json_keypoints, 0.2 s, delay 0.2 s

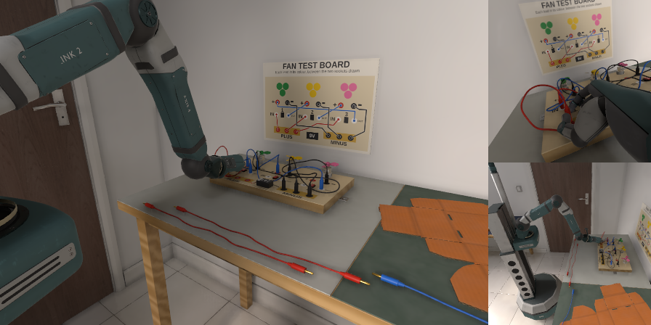R 731 -74 43, 71 42 -56, 57 -81 12, 0, tips 21 35 107, 19 55 108, 7 45 63. Base. Camera -124 -415 364, 90 30 -31, 31 -95 -3
{"arm": {"points": [645.5, -124.7, 110.4, 725.4, -66.0, 42.0, 737.0, -82.5, 44.5], "thumb": [20.9, 34.9, 106.5], "index": [19.1, 55.2, 107.8], "middle": [6.8, 45.2, 62.9]}, "base": [0.0, 0.0, 0.000]}

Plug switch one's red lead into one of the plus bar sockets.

{"arm": {"points": [645.2, -123.7, 106.7, 724.3, -65.3, 37.1, 735.9, -81.4, 39.6], "thumb": [19.8, 50.0, 97.5], "index": [21.6, 41.3, 99.0], "middle": [6.8, 45.2, 63.0]}, "base": [0.1, 0.0, 0.000]}
